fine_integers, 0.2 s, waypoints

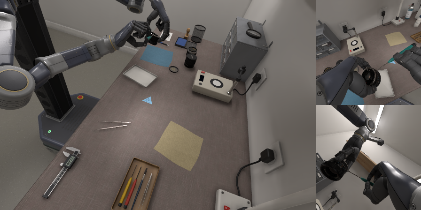R 515 11 260, 94 30 -17, 4 39 92, 0, tips 18 35 107, 19 54 108, 7 45 64, -10 43 57, -22 42 52. L 495 107 220, -23 -36 -91, -97 0 25, 55, tips 16 -13 124, 24 -83 125, 6 -84 125, -10 -43 55, -22 -42 51. Camera 685 -605 596, -8 65 -75, 94 30 16
51541,1136,25984,8097,16949,10821,0,1783,3537,10692,1879,5361,10835,658,4456,6383,-973,4301,5718,-2208,4187,5184,49541,10669,21972,19565,-18742,1139,5482,1567,-1337,12446,2393,-8279,12524,625,-8358,12500,-1005,-4330,5540,-2190,-4177,5073

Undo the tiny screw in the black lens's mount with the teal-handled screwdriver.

51552,1250,26166,6646,15923,11651,0,1838,4020,10487,1981,4821,10489,650,4471,6362,-977,4304,5723,-2180,4187,5186,49558,10714,22022,19565,-18740,1142,3969,1851,-5531,11150,2152,-6186,12213,584,-6264,11951,-1019,-4358,5522,-2149,-4176,5071
